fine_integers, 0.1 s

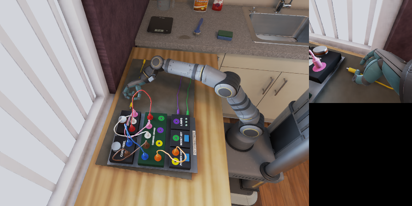R 638 -24 934, 5 63 -78, 100 -7 0, 11, tips 14 23 91, 14 56 91, 6 37 62. Base. Camera 448 507 1623, 9 -61 -79, -99 -14 -1
63771,-2431,93390,-19045,-17711,-6770,1067,1444,2322,9066,1436,5607,9138,566,3691,6183,0,0,0

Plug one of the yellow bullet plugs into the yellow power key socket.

63827,-1382,92257,-18782,-17931,-6675,1068,1447,2327,9074,1454,5611,9143,566,3654,6173,-3,0,0
